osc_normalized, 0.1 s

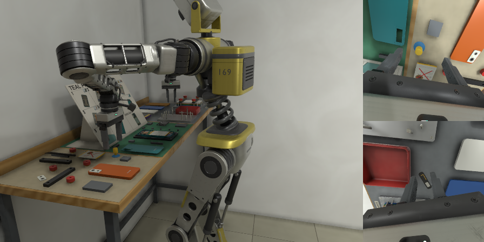R 480 -444 81, 0 0 -100, 86 50 0, 29. L 312 256 64, 0 0 -100, -22 98 0, 87. Base. Camera -411 991 410, 48 -84 -27, -87 -49 -3

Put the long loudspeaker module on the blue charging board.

[0.034, -0.083, -0.049, 0.003, -0.003, 0.109, 0.47, 0.000, 0.000, 0.000, 0.000, 0.000, 0.000, -0.59, 0.000, 0.000, 0.000]
